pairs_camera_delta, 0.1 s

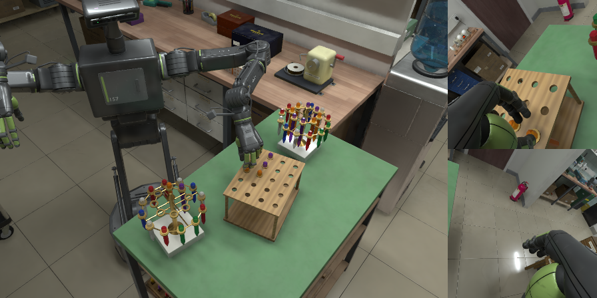R -594 -54 1013, 0 72 69, 25 67 -70, 96, tips 15 -12 123, 21 106 124, 4 106 125, -13 107 122, -28 104 102. L 71 43 1217, -1 73 68, -41 -62 67, 23, tips 15 -28 125, 23 -66 126, 6 -66 125, -10 -40 66, -21 -39 60. Base. Camera 1067, 0 -73 -68

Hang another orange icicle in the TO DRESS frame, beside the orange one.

R: position x=+0 y=+0 z=+0 | L: position x=+12 y=+3 z=+11 rotation rx=+0.0 ry=-0.7 rz=-0.4 grip=-1 thumb thumb_x=+0 thumb_y=+0 thumb_z=+0 index index_x=+0 index_y=+0 index_z=+0 middle middle_x=+0 middle_y=+0 middle_z=+0 ring ring_x=+0 ring_y=+0 ring_z=-1 little little_x=+0 little_y=+0 little_z=+0 | base forward=+0 left=+0 turn_left=+0.0
